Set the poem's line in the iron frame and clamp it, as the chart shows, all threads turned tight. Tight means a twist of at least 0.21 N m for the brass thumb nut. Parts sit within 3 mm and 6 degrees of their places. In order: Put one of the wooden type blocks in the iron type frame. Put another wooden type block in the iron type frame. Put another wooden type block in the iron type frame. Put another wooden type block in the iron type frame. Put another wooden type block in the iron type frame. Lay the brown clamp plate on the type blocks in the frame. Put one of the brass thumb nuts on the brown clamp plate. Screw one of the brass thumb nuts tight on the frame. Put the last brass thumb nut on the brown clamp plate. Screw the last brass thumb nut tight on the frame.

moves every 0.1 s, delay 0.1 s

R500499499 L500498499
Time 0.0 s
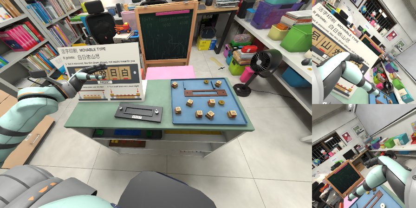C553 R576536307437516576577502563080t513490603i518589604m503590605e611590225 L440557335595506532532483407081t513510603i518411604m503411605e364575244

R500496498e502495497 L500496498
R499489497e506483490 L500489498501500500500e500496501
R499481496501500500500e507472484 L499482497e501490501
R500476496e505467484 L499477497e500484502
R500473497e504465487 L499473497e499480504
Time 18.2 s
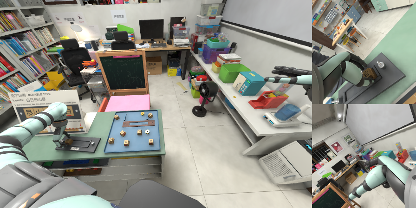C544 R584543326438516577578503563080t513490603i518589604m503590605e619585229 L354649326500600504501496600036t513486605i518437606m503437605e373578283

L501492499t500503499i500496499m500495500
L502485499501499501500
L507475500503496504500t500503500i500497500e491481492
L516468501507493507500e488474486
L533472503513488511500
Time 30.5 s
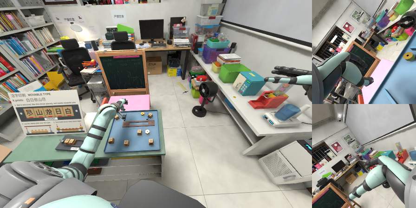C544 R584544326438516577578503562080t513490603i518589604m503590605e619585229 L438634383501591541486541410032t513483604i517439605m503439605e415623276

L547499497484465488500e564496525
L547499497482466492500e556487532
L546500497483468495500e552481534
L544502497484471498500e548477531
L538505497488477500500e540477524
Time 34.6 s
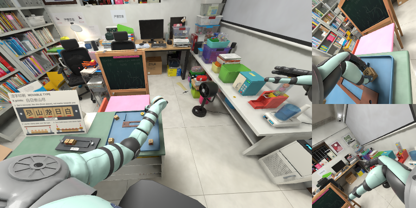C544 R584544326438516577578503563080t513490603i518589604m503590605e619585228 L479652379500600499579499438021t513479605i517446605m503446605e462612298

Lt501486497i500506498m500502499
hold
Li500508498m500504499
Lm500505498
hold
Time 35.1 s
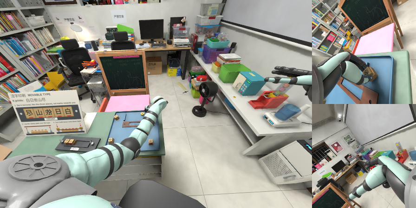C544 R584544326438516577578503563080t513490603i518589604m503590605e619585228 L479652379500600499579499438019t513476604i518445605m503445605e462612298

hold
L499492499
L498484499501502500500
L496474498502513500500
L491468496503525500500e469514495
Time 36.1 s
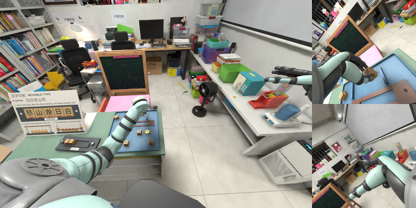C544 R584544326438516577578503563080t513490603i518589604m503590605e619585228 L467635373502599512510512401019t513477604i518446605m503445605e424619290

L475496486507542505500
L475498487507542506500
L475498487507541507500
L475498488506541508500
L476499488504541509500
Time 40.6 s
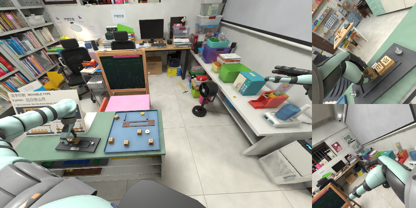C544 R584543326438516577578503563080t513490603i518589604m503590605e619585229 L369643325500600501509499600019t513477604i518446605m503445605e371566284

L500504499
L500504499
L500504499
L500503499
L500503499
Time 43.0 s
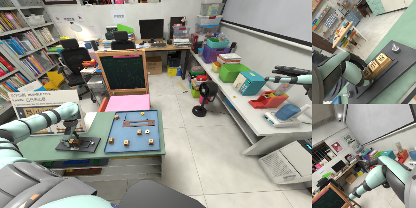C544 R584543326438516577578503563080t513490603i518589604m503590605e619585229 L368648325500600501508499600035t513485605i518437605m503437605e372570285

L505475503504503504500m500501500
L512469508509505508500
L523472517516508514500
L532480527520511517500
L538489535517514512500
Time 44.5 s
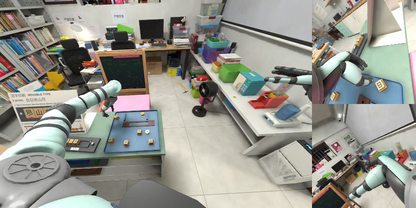C544 R584544326438516577578503562080t513490603i518589604m503590605e619585228 L413638373498600509566495575032t513483605i518439605m503438605e408577320

L507511505494503498500
L503511501497502499500
L501509499499502500500
L500506498
L500503498
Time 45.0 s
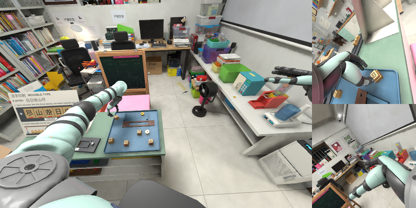C544 R584544326438516577578503563080t513490603i518589604m503590605e619585228 L416644376500600500570500572032t513483605i518439605m503438605e418581323

hold
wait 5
L500498498
hold
hold
L499503499500499500500
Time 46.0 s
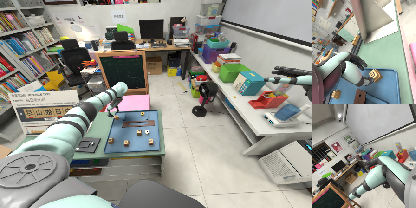C544 R584544326438516577578503563080t513490603i518589604m503590605e619585228 L416645375500600500570500572032t513483605i518439605m503438605e418581323

L499508500500498500500
L499510500
L499511499
L499509499
L500506498
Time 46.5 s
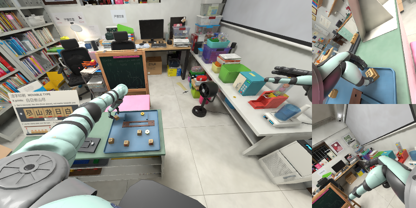C544 R584544326438516577578503563080t513490603i518589604m503590605e619585228 L415650376500600499568500573032t513483605i518439605m503438605e424583324

L500502498
L500500498
hold
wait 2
Lt500495500i500505500m500505500
hold
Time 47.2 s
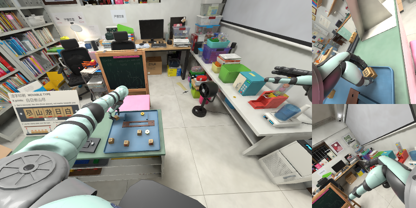C544 R584544326438516577578503563080t513490603i518589604m503590605e619585228 L415652376500600500568500573032t513483605i518439605m503439605e425583324

Lt500495500i500505500m500505500
Lt500495500i500505500m500505500
Lt500496500i500505500m500505500
Lt500499500i500501500m501500500
Lt500494498i500503499m500500499
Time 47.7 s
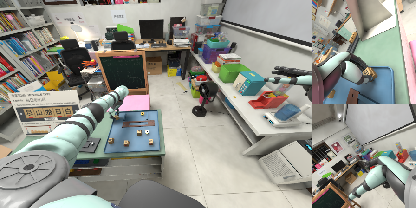C544 R584544326438516577578503563080t513490603i518589604m503590605e619585228 L415652376500600500568500573020t513478605i518445606m503445606e425583324

Lt501489497i499506498m500502499
Lt501487496i499508497m500504498
Lt501489497
Lt501488497i500509498m500505499
hold
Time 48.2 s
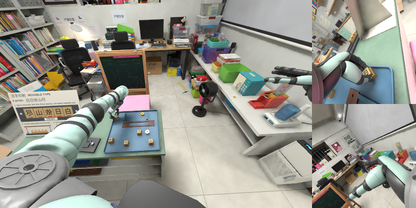C544 R584544326438516577578503563080t513490603i518589604m503590605e619585228 L415652376500600500568500573019t513476604i517445605m504445605e425583324

hold
hold
hold
L500492499
L500484498501499500500
L498474495506497501500
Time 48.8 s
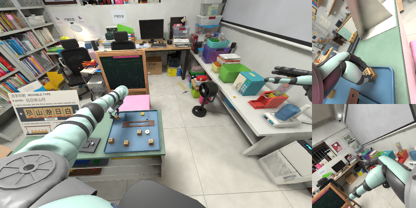C544 R584544326438516577578503563080t513490603i518589604m503590605e619585228 L415650376500600500568500573019t513477604i518446606m503445605e422583323

L494467490512495502500
L486469479520492503500
L479475469526490504500
L473483460522487504500
L468490454515484502500
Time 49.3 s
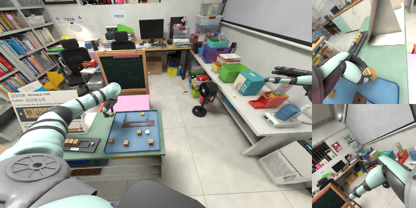C544 R584544326438516577578502563080t513490603i518589604m503590605e619585228 L408636367491594533559478578018t513477604i518446606m503445605e388574307

L465495453507482499500
L464497453501481497500
L463499454495481496500
L463499455489483493500
L467500460483485489500
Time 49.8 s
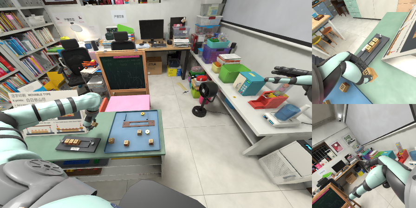C544 R584544326438516577578503563080t513490603i518589604m503590605e619585228 L391634344482591537533471590018t513477604i518446606m503445605e374560292

L471502467478488486500
L476506474480491487500
L481510480486494490500
L488513487492496494500
L495513493
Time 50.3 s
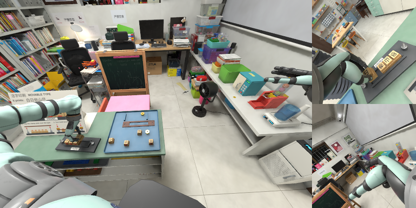C544 R584544326438516577578503563080t513490603i518589604m503590605e619585228 L376639326500600501509499600018t513477604i518446606m503445605e371558288

L499509497499499500500
L500505498
L500502499
hold
hold
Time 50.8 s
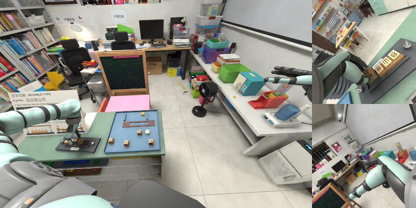C544 R584544326438516577578503563080t513490603i518589604m503590605e619585229 L375643325501600499508501600018t513477604i518446606m503445605e372561288

hold
L501499499
L502500500499500500500
L501502500
L500503499
L500503499
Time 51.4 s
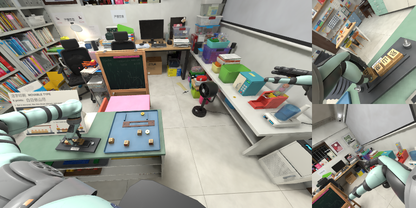C544 R584544326438516577578503563080t513490603i518589604m503590605e619585228 L375645325501600498508502600018t513477604i518446606m503445605e372563288

L500504499
L500504499
L500503499
L500503499
L500504499
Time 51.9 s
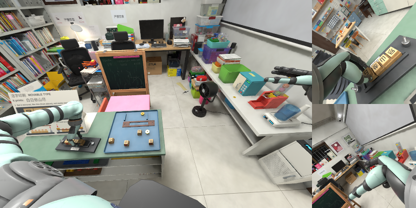C544 R584544326438516577578503563080t513490603i518589604m503590605e619585229 L375647325501600498508502600018t513477604i518446606m503445605e373565289

L499504499
L499502499
L498501499
hold
hold
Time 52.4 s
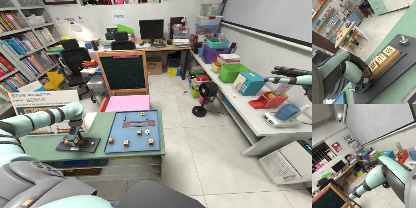C544 R584544326438516577578503563080t513490603i518589604m503590605e619585229 L374649325501600498508501600018t513477604i518446606m503445605e373567289

hold
L500500499t501491498i500506498m500503499
L500501499t500498500i500502500m500501500
L500500499t500501500i500499500m500499500
Lt500501500i500498500m500498500
L500499499t500502500i500498500m500498500
L500498499t500502500i500497500m500497500
Lt500506500i500493500m500494500
Li500493500m500494500
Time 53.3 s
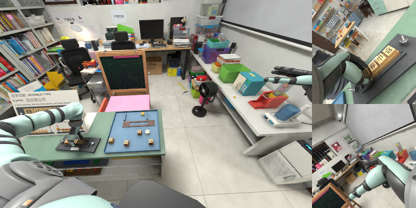C544 R584544326438516577578503563080t513490603i518589604m503590605e619585228 L374649325501600498508501600024t512479605i518443606m503443605e373567289

hold
L500498499
hold
L500497499t500499500i500502500m500501500
L500492499
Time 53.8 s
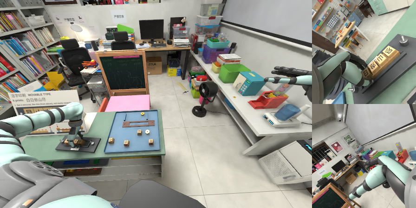C544 R584544326438516577578503563080t513490603i518589604m503590605e619585229 L374649325501600498508501600035t512484605i518437606m503437606e373567289

L501485499500501501500
L506476499505507504500m500501500
L514470499510515509500
L525473499513522513500
L536480500514527514500
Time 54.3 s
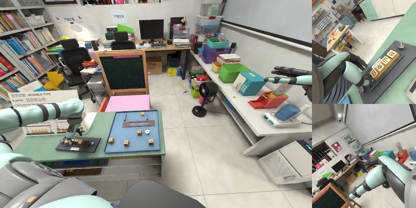C544 R584544326438516577578502563080t513490603i518589604m503590605e619585228 L378639326491599510524493597033t512484605i518438606m503438605e371556287

L542487501509532511500
L543493503501535507500
L543498505497536506500
L542500505496536505500
L539502505491532501500
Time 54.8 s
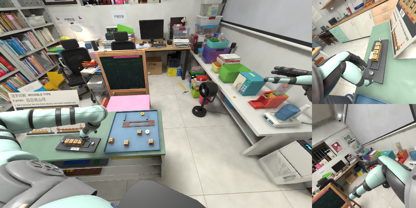C544 R584544326438516577578503563080t513490603i518589604m503590605e619585229 L403634328488596526583495556033t512484605i518438606m503438605e374562293

L535505505486527498500
L529508504485521497500
L523510503486516497500
L515511502489512497500
L509512501493508498500
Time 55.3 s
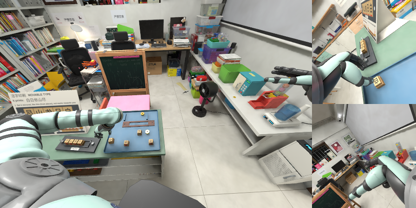C544 R584544326438516577578503562080t513490603i518589604m503590605e619585228 L417639330498600505597501523033t512484605i518438606m503438605e381571300

L504510500497505499500
L501508499499503499500e502504501
L500505499
L500502499
hold
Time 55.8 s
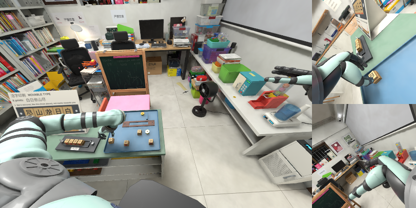C544 R584543326438516577578503563080t513490603i518589604m503590605e619585229 L419644331500600499599500516033t512484605i518438606m503438605e383576300

L500499499
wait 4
L500499500
hold
hold
hold
L500503498
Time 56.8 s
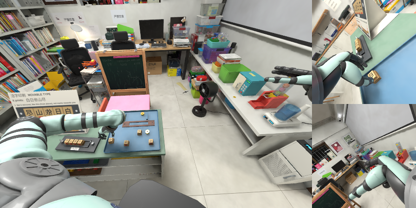C544 R584544326438516577578503563080t513490603i518589604m503590605e619585228 L419644331500600500599500516033t512484605i518438606m503438605e383576300

L501508497
L501511498
L500512498501500500500
L500510499
L500506499
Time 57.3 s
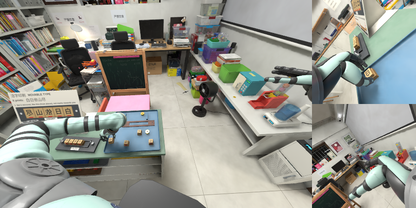C544 R584544326438516577578503563080t513490603i518589604m503590605e619585228 L420650330500600500599500516033t512484605i518438606m503438605e384581299

L500503499
hold
L500499499
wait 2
Lt500494500i500507500m500506500
hold
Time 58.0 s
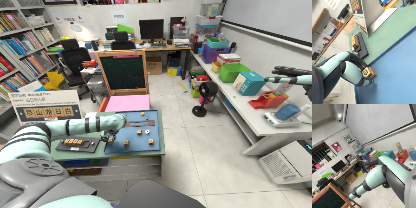C544 R584544326438516577578503563080t513490603i518589604m503590605e619585228 L420652330500600500599500516030t512482605i518440606m503440606e384582299

Lt500494500i500507500m500506500
Lt500495500i500507500m500506500
Lt500500499i500504500m500506500
Lt500496499i499504499m500501499
Lt501490497i499506497m500501498
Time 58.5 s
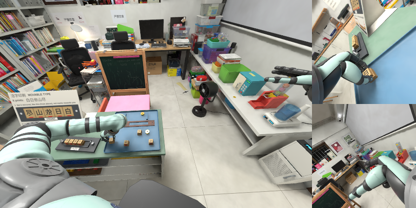C544 R584544326438516577578503563080t513490603i518589604m503590605e619585229 L420652330500600500599500516020t512480605i518447606m503447606e384582299

Lt502484496i499508497m500502498
hold
Lt501487497m501504499
Li500509497
hold
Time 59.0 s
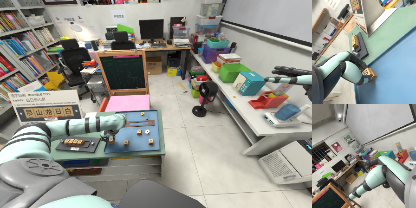C544 R584544326438516577578503563080t513490603i518589604m503590605e619585228 L420652330500600500599500516019t513477604i517447606m503446605e384582299

hold
L500492499
L499484499501500500500
L496473497506500502500
L490464496512499504500
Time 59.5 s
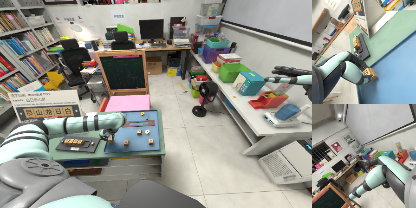C544 R584544326438516577578503563080t513490603i518589604m503590605e619585228 L419647330500600502599500516019t512477604i518447605m504446605e384579299

L474466493514494505500
L460475491513487504500e479467480
L459485492509475501500
L463494494505464496500
L468498496502459494500
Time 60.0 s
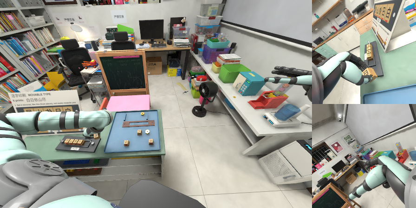C544 R584543326438516577578502563080t513490603i518589604m503590605e619585229 L403634327491597522590499543019t512477604i518447605m504446605e375562293

L472499496500459493500
L473500496497460491500
L473502496493462490500
L474506496491467490500
L477509497492471491500
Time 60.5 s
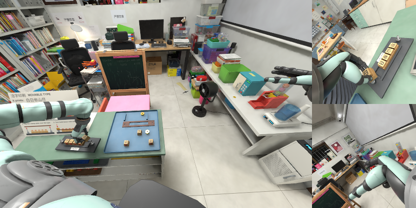C544 R584544326438516577578503563080t513490603i518589604m503590605e619585229 L387636325493599509534494594019t512477604i518447605m504446605e372552289

L486512498494480494500
L494513498497489498500
L498509499499495500500
L500504499
L501501498
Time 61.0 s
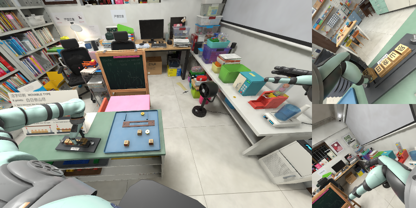C544 R584544326438516577578503563080t513490603i518589604m503590605e619585228 L381642324500600500507500600019t512477604i518447605m504446605e373558290

L501500498
hold
hold
hold
L501499499501499500500t502487496m499504498
L502500498503497499500
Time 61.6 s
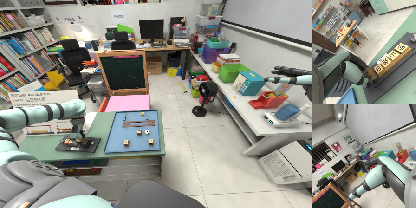C544 R584544326438516577578503563080t513490603i518589604m503590605e619585228 L382643324500600500507500600019t512477604i518447605m504446605e372559290

L502501498503497499500
L500502498501498499500
L499503499
L499504499
L499504499
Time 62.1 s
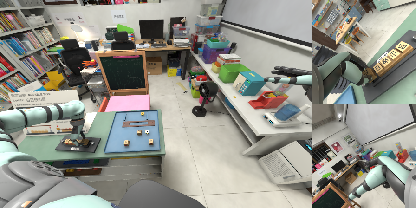C544 R584544326438516577578503563080t513490603i518589604m503590605e619585229 L382645324501600503503497600018t513477604i518447605m503446605e372560289

L499504499
L499504499
L500503499
L501503499
L501503499
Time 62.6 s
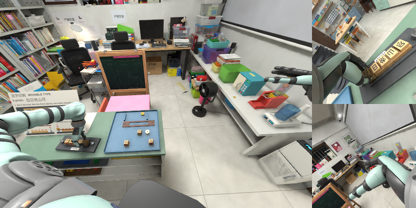C544 R584544326438516577578503563080t513490603i518589604m503590605e619585229 L381648324501600503503497600018t513478604i518447605m503446605e372562289

L500503499
L500503499
hold
hold
hold
Lt501491498i500506498m500502499
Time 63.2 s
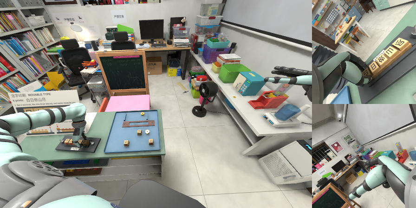C544 R584544326438516577578503563080t513490603i518589604m503590605e619585229 L381649324501600503503497600018t513478604i518447605m503446605e372563289

L500501499t500497500i500502500m500501500
Lt500501500i500499500m500499500
L500499499t500501500i500499500m500498500
L500498499t500502500i500498500m500498500
L500497499t500502500i500497500m500497500
L500493499t500506500i500492500m500494500
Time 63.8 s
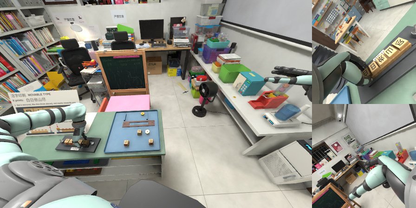C544 R584544326438516577578503563080t513490603i518589604m503590605e619585228 L381650324501600503503497600023t513480604i518445606m503444605e373563289

L501489498t500505500i500492500m500493500
L501486498t500503500
L500485499
L500488499
L500492499
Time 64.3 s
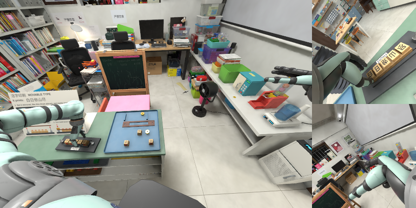C544 R584544326438516577578503563080t513490603i518589604m503590605e619585229 L381643324501600503503497600036t512485604i518437606m503437605e372558289

Lm501500501
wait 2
Lt500501500i499499500m500500499
Lt500506501i498492501m500508496
Lt500515501i497484501m500519483
Lt500520500i496480499m501525468
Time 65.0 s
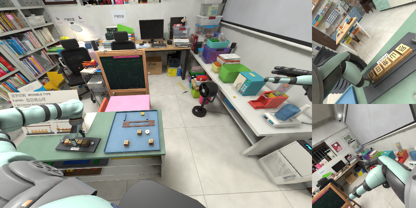C544 R584544326438516577578503563080t513490603i518589604m503590605e619585229 L381643324501600503503497600039t512489605i517431606m503442603e372557289

Lt501519498i497483497m502517464
Lm501507478
Lm500501490
Lt500502499m500500496
hold
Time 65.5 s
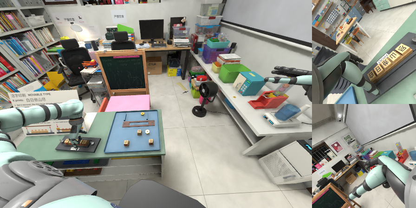C544 R584544326438516577578503563080t513490603i518589604m503590605e619585229 L381643324501600503503497600060t513510604i513412604m505463565e372557289

L501494499t499495501i499505501
L501488500501500501500t499491499i499511497
L505483507504500503500t500488495i500512493
L511479518507500505500t500487488i500510488
L519482530513500508500t500489488i500509489
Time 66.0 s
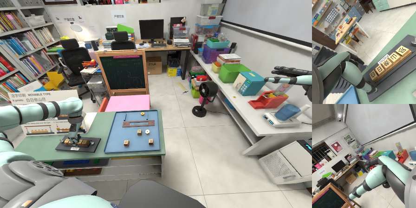C544 R584544326438516577578503563080t513490603i518589604m503590605e619585229 L383638327498600507504493600041t513498601i513426600m505463563e372553289

L527491539520500511500t501489491i501510493
L536496539522498508500t501489496i501510497
L545498533519495501500t501490499i501509499
L546499524514486494500t501491500i501505500
L541498515510475486500i501505500
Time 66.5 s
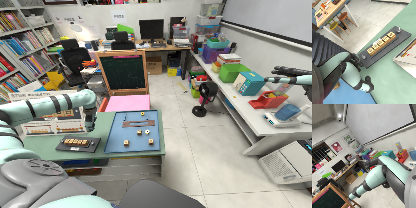C544 R584544326438516577578503563080t513490603i518589604m503590605e619585228 L398634346486592536502464593019t514483591i514439591m505463563e375558294

L535498509507467481500t499504500i500501500
L530499505506464479500t499502499i500505499m500500498
L527499503505464479500t500500499i500502500m501500500
L526499503504464479500t501497500m500500501
L525499503504464479500t501500500m500500501
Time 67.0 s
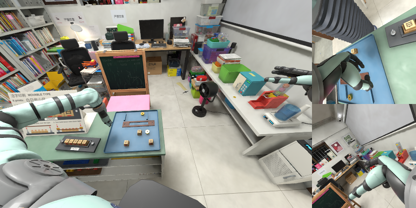C544 R584544326438516577578503563080t513490603i518589604m503590605e619585228 L419634352491591542433464565013t514480590i514445591m505463562e374562292

L524499503504464479500t500498500i500503499m500500499
L523498503503463479500i500499500m500500499
L522499502502463479500i500501500
L522499502500464479500t500499500i500499500m500500501
L522499503497464481500i500499500e499505497
